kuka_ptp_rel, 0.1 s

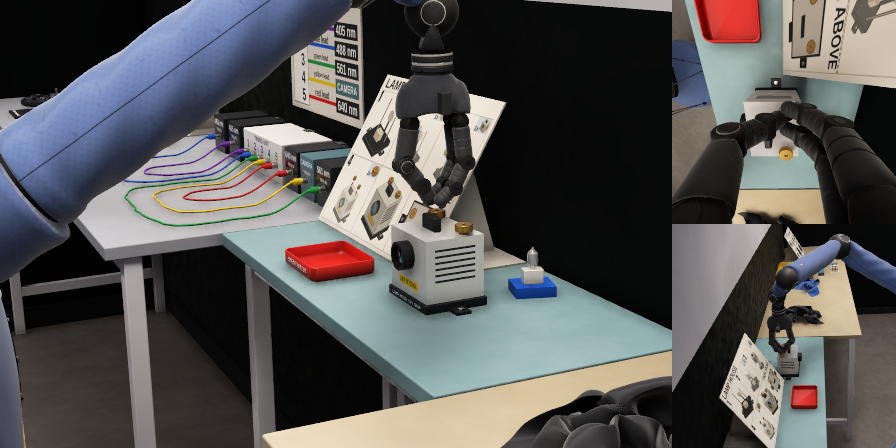R joints 124 7 -107 81 -84 35 160, 790 93 150, 0 0 -100, 100 2 0, 0, tips 0 -8 176, 15 5 177, -15 5 177. Torso joints 449. Base. Camera 170 -1401 525, 29 92 -25, 95 -31 -3

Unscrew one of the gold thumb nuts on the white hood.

PTP_REL {A1 -0.35, A2 0.02, A3 0.04, A4 0.13, A5 0.07, A6 -0.26, A7 0.63}
